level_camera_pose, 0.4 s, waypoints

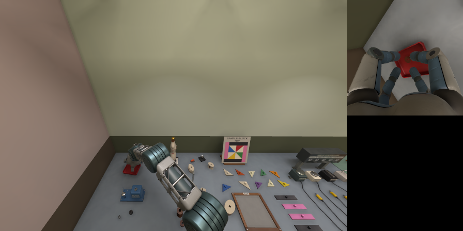R -320 797 603, -31 88 37, 4 40 -92, 38, tips 0 -29 157, 28 0 157, 0 28 158, -28 0 157. Base. Camera 868, 0 51 86, 100 0 0
R420699401469588537504540408038t500500500i500500500m500500500r500500500 B500500500

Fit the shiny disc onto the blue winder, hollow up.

R453689389479592532487529405038
